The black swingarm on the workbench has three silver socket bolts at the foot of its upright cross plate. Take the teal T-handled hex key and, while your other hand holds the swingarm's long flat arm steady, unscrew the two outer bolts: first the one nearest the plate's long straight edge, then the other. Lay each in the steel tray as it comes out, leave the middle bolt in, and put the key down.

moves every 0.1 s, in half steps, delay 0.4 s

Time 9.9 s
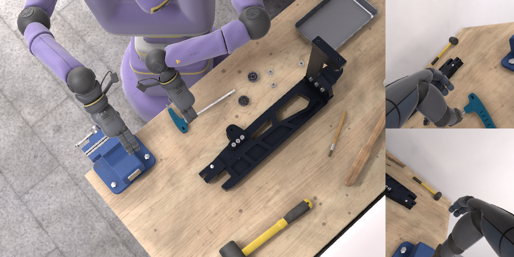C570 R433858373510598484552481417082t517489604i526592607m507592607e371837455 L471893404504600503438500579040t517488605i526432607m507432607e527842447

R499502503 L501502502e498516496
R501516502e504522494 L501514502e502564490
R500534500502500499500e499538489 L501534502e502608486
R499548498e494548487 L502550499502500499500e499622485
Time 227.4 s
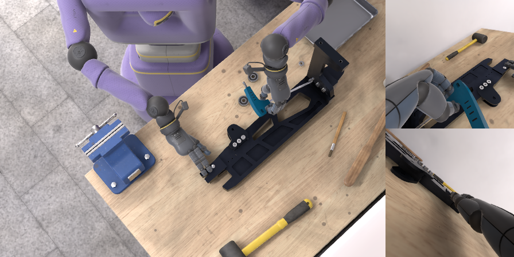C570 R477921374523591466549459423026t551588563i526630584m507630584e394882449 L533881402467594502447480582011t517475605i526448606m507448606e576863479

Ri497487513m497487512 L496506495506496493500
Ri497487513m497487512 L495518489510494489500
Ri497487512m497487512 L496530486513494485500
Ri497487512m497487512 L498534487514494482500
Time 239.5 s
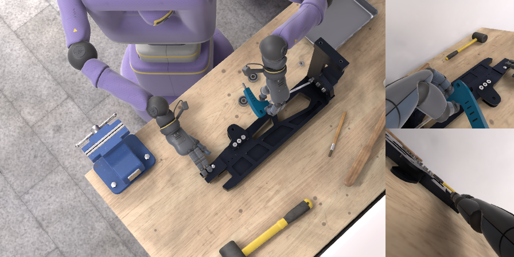C570 R477921374523591466549459423026t551588563i526629585m507629585e394881449 L533882401468595503447479582011t517475605i526449606m507449606e576863478

Ri497487513m497487512
Ri497487513m497487512 L497500499503498496500
Ri497487513m497487512 L496510495507496492500
Ri497487513m497487512 L495522489511494486500
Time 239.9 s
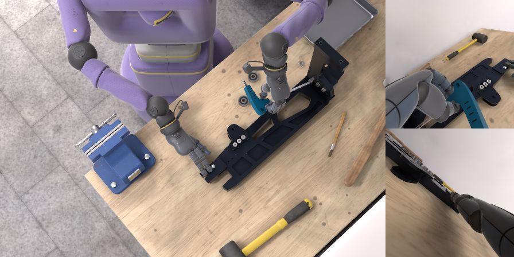C570 R477921374523591466549459423026t551588563i526630585m507630585e394881449 L533880402468595502447480582011t517475605i526449606m507449606e576863479

Ri497487513m497487512 L498532486514494482500
Ri497487513m497487512 L500536487514492482500
Ri497487513m497487512 L499534494512494483500
Ri497487513m497487512 L496532502508500485500
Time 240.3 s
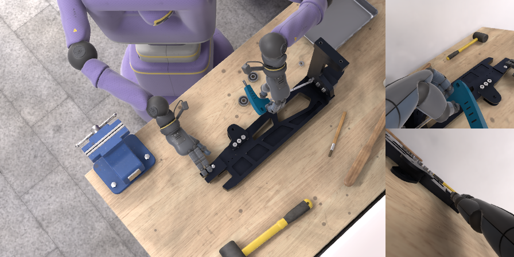C570 R477921374523591466549459423026t551588563i526630585m507630585e394881449 L533881402471596505445479581011t517475605i526449606m507449606e574863476

Ri497487513m497487512 L496526506506504488500
Ri497487513m497487512
Ri497487513m497487512 L503504505503500496500
Ri497487512m497487512
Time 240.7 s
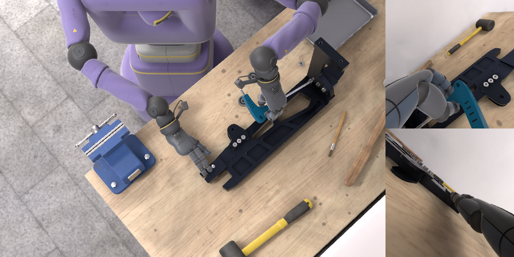C570 R477921374523591466549459423026t551588563i526630585m507630585e394881449 L532890399484598513440480578011t517475605i526449606m507449606e571863470

Ri497487512m497487512
Ri497487512m497487512 L503500501
Ri497487513m497487512 L496500495e495492494
Ri497486513m497487512 L494488496494500507500
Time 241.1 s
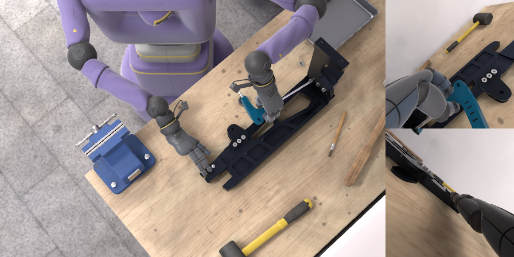C570 R477921374523591466549459423026t551588563i526630585m507630585e394881449 L531891399487598514441481578011t518475605i526449606m507449606e570864470

Ri497486513m497487513 L496464502487502519500
Ri497486513m497487513 L507452510482504526500
Ri497486513m497487513 L511454515483504526500
Ri497487513m497487512 L510468513489504519500
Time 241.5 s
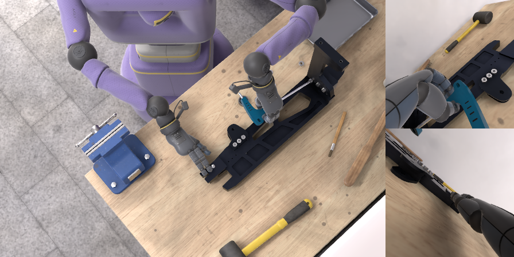C570 R477921374523591466549459423026t551588563i526630585m507630585e394882449 L530890399483598512442480579011t517475605i526449606m507449606e570863470

Ri497487513m497487512 L503484507
Ri497487513m497487512 L500494504
Ri497487513m497487512 L502498504
Ri497487513m497487513 L503494505
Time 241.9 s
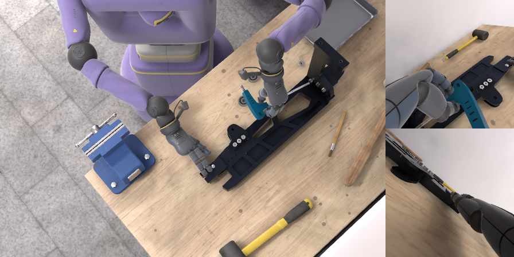C570 R477921374523591466549459423026t551588563i526630585m507630585e394882449 L532882401468595503447480582011t517475605i526449606m507449606e575863477

Ri497487513m497487513 L501490506
Ri497487513m497487513 L499488507
Ri497487513m497487512 L500488504
Ri497487513m497487512 L499492503
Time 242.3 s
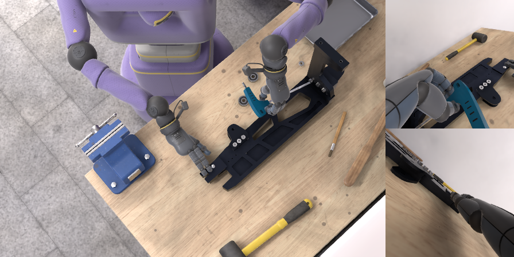C570 R477921374523591466549459423026t551588563i526630585m507630585e394882449 L533881402468595503447480582011t517475605i526449606m507449606e576863478

Ri497487513m497487512 L497498499503498496500
Ri497487513m497487512 L496510495507496492500
Ri497487512m497487512 L495522489511494486500
Ri497487512m497487512 L496532486512492483500
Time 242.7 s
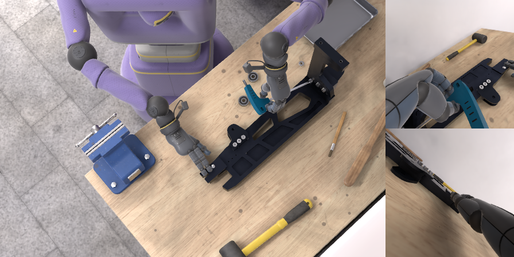C570 R477921374523591466549459423026t551588563i526630585m507630585e394882449 L533880402468595503447480582011t517475605i526449606m507449606e576863479

Ri497487512m497487512 L498534486514492482500
Ri497487512m497488512 L498532492512496483500
Ri497487512m497488512 L494530501508502485500
Ri497487512m497488512 L494524507506504488500
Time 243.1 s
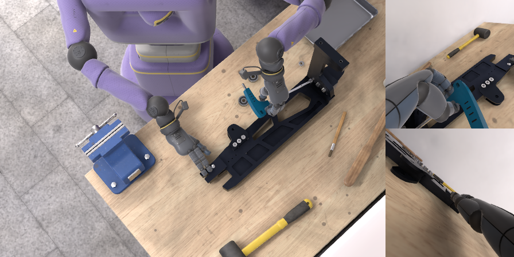C570 R477921374523591466549459423026t551588563i526630585m507630585e394882449 L532884400476597508443479579011t517475605i526449606m507449606e573863474

Ri497487512m497488512
Ri497487512m497488512
Ri497487512m497488512 L502498504
Ri497487512m497488512
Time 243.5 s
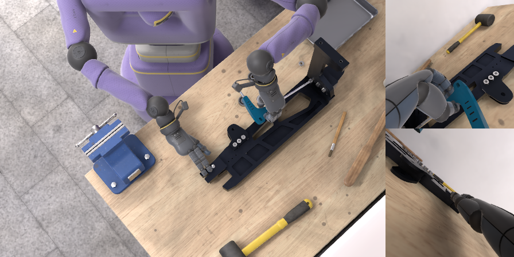C570 R477921374523591466549459423026t551588563i526630585m507630585e394882449 L532891399486598514441480578011t517475605i526449606m507449606e570863470

Ri497487512m497488512 L500504504495500494500
Ri497487512m497488512 L499512507485500483500t503463481
Ri497488512m497488512 L499516507469498473500
Ri497488512m497488512 L501512506453492462500
Ri497487513m497488512 L504506503443488454500e504510505
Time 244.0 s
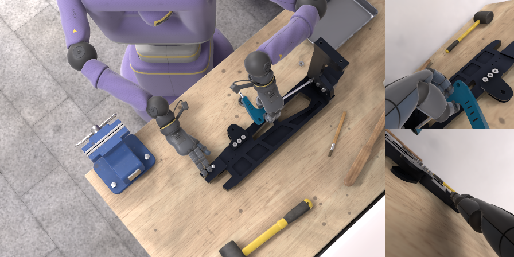C570 R477921374523591466549459423026t551588563i526630585m507630585e394882449 L531892399488598513440483578011t517475605i526449606m507449606e570864470

Ri497487513m497488513 L504506503437488450500
Ri497487513m497488513 L502506504437490450500
Ri497487513m497488512 L501508502442492452500
Ri497486513m497487513 L501506502450494460500
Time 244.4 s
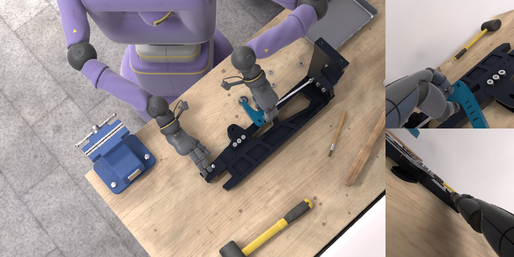C570 R476921374523591466549459423026t551588563i526630584m507630584e394882449 L532895399514597483437523574011t517475605i526449606m507449606e572866471

Ri497485514m497486514 L498504505464496471500
Ri497485514m497486513 L493500503481498483500
Ri497486513m497487512 L486498493498498496500e484498481
Ri497487512m497487512 L480496490516502510500e489486485
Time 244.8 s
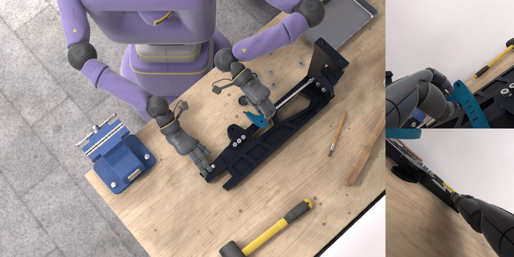C570 R476921374523591466549459423026t551588563i526630585m507630585e394882449 L533896398545572447449569551011t517475605i526449606m507449606e569871468

Ri497488511m497488511 L478492495532508525500
Ri497488511m497488511 L482486504544514537500
Ri497488511m497488511 L486482509553518546500
Ri497488512m497488511 L487478510559520549500
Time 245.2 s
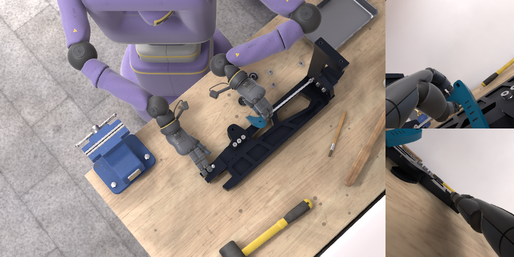C570 R477921374523591465549458423026t551588563i526629585m507629585e394882449 L531896397548569446451573548011t517475605i526449606m507449606e566872465

Ri497487512m497488512 L492476511562520552500
Ri497487513m497487512 L494476510563522554500
Ri497487513m497487512 L500476509550518545500e503484505
Ri497487513m497487512 L505478506533510533500e502488504
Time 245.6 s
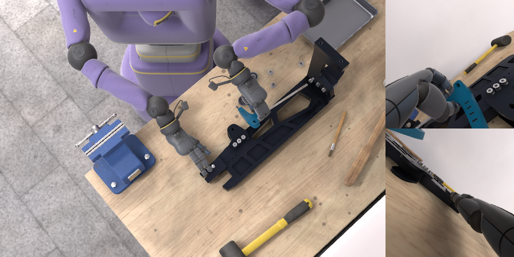C570 R477921374523591466549459423026t551588563i526630584m507630584e394882449 L527894399518595473442532575011t517475605i526449606m507449606e570867469

Ri497487513m497487513 L515476504515502526500e508492512
Ri497487513m497487513 L525470501498494523500
Ri497487513m497487513 L529466500489490519500
Ri497487513m497487513 L526470499488490517500
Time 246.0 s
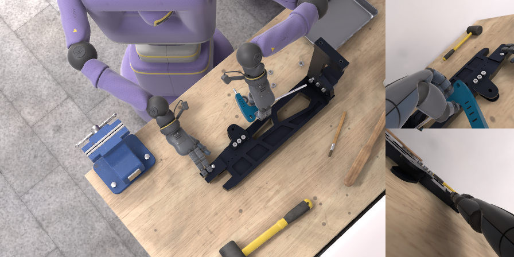C570 R477921374523591466549459423026t551588563i526630584m507630584e394882449 L526889401482598511450482585011t517475605i526449606m507449606e572863471

Ri497487513m497487512 L517480499494494510500
Ri497487513m497487512 L507490501497498504500
Ri497487513m497487512 L502496504
Ri497487513m497487512 L500496504
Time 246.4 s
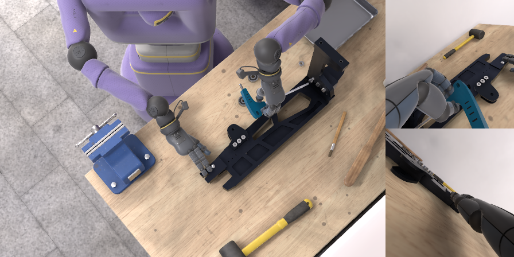C570 R477921374523591466549459423026t551588563i526630584m507630584e394882449 L532882401468595503447480583011t517475605i526449606m507449606e575863477

Ri497487513m497487512 L500494504
Ri497487513m497487512 L501490506
Ri497487513m497487512 L501488506
Ri497487513m497487512 L500490504
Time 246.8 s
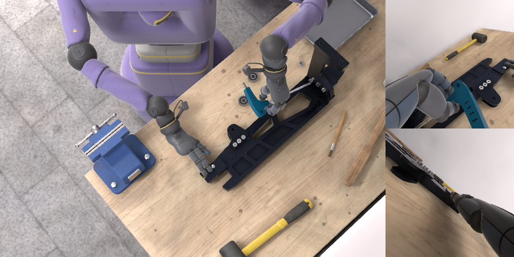C570 R477921374523591466549459423026t551588563i526630585m507630585e394882449 L533882401468595502447480583011t517475605i526449606m507449606e576863478

Ri497487513m497487512 L498496501502498499500
Ri497487513m497487512 L497502499505496496500
Ri497487513m497487512 L495514494508496489500
Ri497487513m497487512 L496526486513494485500
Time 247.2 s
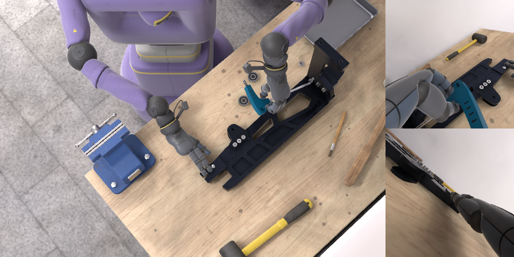C570 R477921374523591466549459423026t551588563i526630585m507630585e394882449 L533880402468595502447480583011t517475605i526449606m507449606e576863479

Ri497487513m497487512 L498534486514492482500
Ri497487513m497487512 L501534488512492483500
Ri497487513m497487512 L498532496510498484500
Ri497487512m497487512 L495528504508504485500
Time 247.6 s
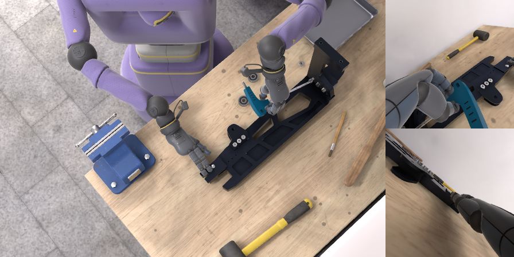C570 R477921374523591466549459423026t551588563i526630585m507630585e394882449 L532884400475596508443479579011t517475605i526449606m507449606e574863475

Ri497487512m497487512 L497518508506504488500
Ri497487512m497487512 L501508506
Ri497487513m497488512
Ri497487513m497487513
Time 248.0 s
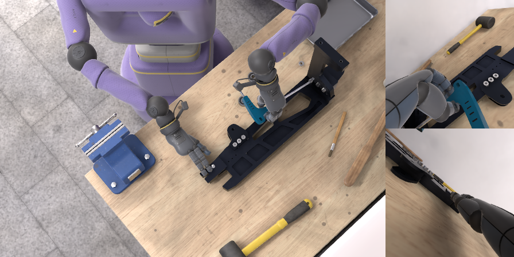C570 R477921374523591466549459423026t551588563i526630585m507630585e394882449 L531890399484598513441480578011t517475605i526449606m507449606e570863470

Ri497487513m497487513
Ri497487513m497487513 L504500503
Ri497487513m497487512 L500500500
Ri497487513m497487512 L492498497500500500500
Ri497487513m497487512 L483496497498504501500
Ri497487512m497487512 L476492500497510504500
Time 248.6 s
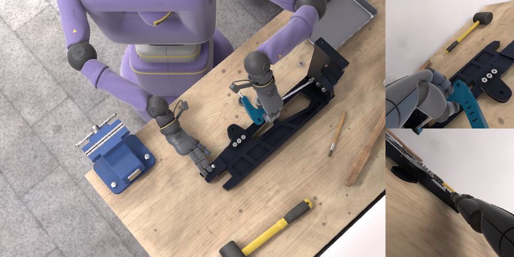C570 R477921374523591466549459423026t551588563i526630585m507630585e394882449 L531891399487598514441481578011t517475605i526449606m507449606e570864469

Ri497487512m497487512 L470490507496514506500
Ri497487512m497488512 L472490511497514508500
Ri497487512m497488512 L481492511498512505500
Ri497487512m497488512 L490494507499506503500
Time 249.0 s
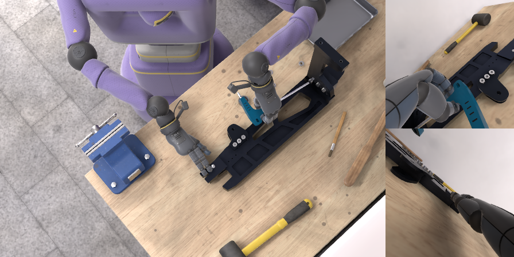C570 R477921374523591466549459423026t551588563i526629585m507629585e394882449 L528891399486598514445481581011t517475605i526449606m507449606e569864468

Ri497487512m497488512 L495496503
Ri497487512m497488512
Ri497487512m497488512
Ri497487512m497488512
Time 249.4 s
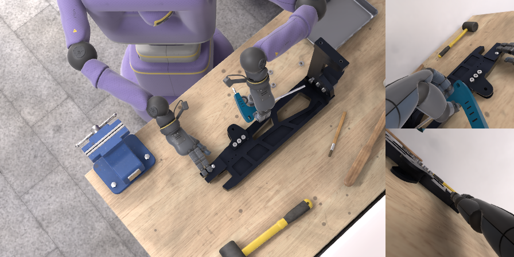C570 R477921374523591466549459423026t551588563i526630585m507630585e394882449 L524890401484598514451480585011t517475605i526449606m507449606e570864469

Ri497487512m497488512 L512484501494496507500
Ri497487512m497488512 L530468503490492516500
Ri497487512m497488512 L537462504488488521500e528496540
Ri497487512m497488512 L535466503490488520500
Ri497487512m497488512 L523478502493492512500
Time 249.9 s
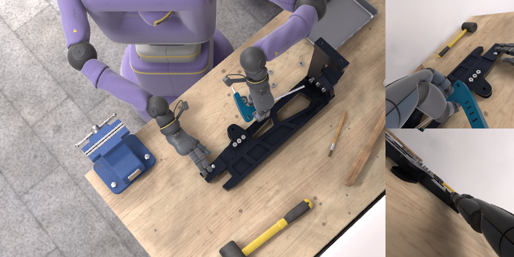C570 R477921374523591466549459423026t551588563i526630585m507630585e394882449 L525889400481598512450480584011t517475605i526449606m507449606e571864470

Ri497487513m497488512 L510488502
Ri497487512m497488512 L502496504
Ri497487513m497488512 L500496504
Ri497487513m497488512 L501494506
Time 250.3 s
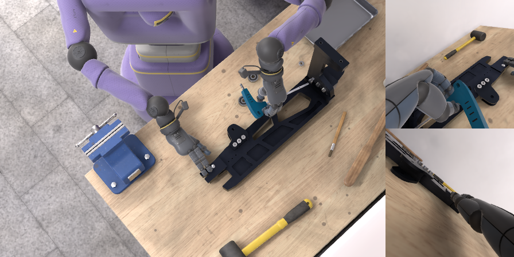C570 R477921374523591466549459423026t551588563i526630585m507630585e394882449 L532882401468595503447479582011t517475605i526449606m507449606e575863477

Ri497487513m497488512 L501490506
Ri497487513m497488512 L501488506
Ri497487513m497488512 L498488505
Ri497487513m497487513 L497494504501500497500
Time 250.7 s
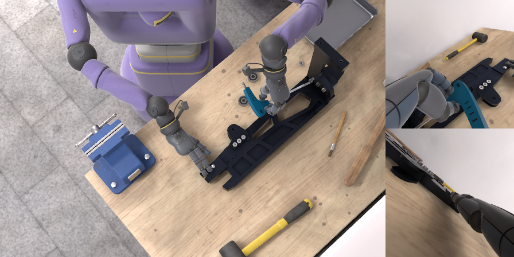C570 R477921374523591466549459423026t551588563i526630584m507630584e394882449 L533881402468595503447480582011t517475605i526449606m507449606e576863478

Ri497487513m497487513 L496502497505498496500
Ri497487513m497487513 L496514491509496491500
Ri497487513m497488512 L496526486511494486500
Ri497487512m497488512 L496532486514492482500
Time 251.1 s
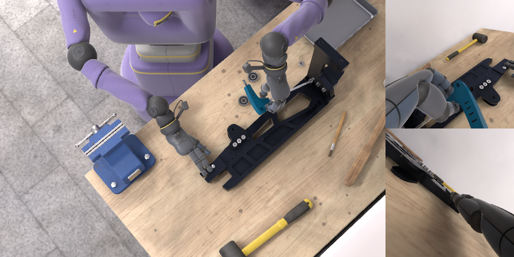C570 R477921374523591466549459423026t551588563i526630584m507630584e394882449 L533880402468595503447480582011t517475605i526449606m507449606e576863478

Ri497487512m497488512 L498534487514492482500
Ri497487512m497488512 L497532495510498484500
Ri497487512m497488512 L493530503507504486500
Ri497487512m497487512 L494518507504506489500
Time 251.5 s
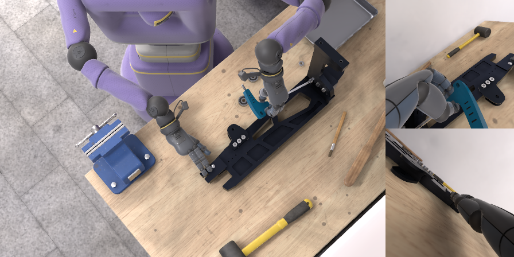C570 R477921374523591466549459423026t551588563i526630585m507630585e394882449 L532886399478597510441479578011t517475605i526449606m507449606e573863473

Ri497487512m497488512 L498506505
Ri497487512m497488512
Ri497487513m497488512
Ri497487513m497488512
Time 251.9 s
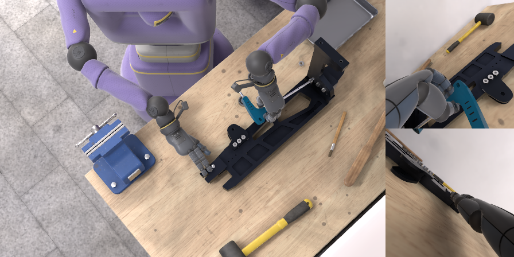C570 R477921374523591466549459423026t551588563i526630585m507630585e394882449 L531891399486598514440481578011t517475605i526449606m507449606e570864470

Ri497487513m497488512 L500506504491500491500
Ri497487513m497487512 L496516506482498480500
Ri497487513m497487512 L499516507465496468500
Ri497487513m497487512 L502508504449492458500e510508513
Ri497487513m497487512 L504504503440490453500
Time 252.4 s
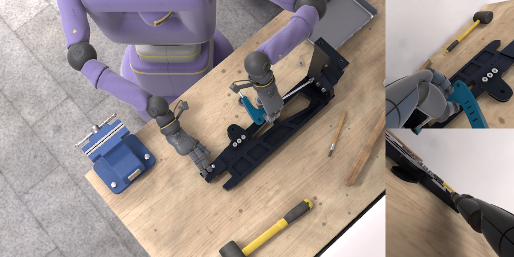C570 R477921374523591466549459423026t551588563i526630584m507630584e394882449 L531892399489599512440484579011t517475605i526449606m507449606e570864470

Ri497487513m497487512 L504506503437488450500
Ri497487512m497488512 L502508504437490452500
Ri497487512m497488512 L499506503443492454500
Ri497487512m497488512 L498504505454496464500
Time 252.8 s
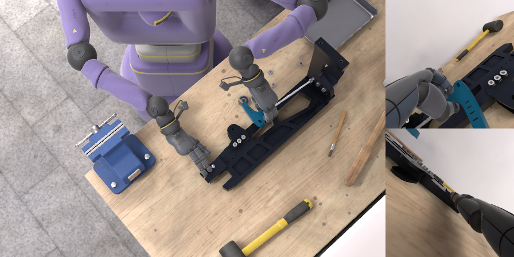C570 R477921374523591466549459423026t551588563i526630585m507630585e394881449 L532895399517596479438527573011t517475605i526449606m507449606e571866471

Ri497487512m497488512 L498502505467498473500e486514485
Ri497487512m497488512 L491500500485498487500
Ri497487512m497488512 L484498490504498500500
Ri497487513m497488512 L478494491521504517500
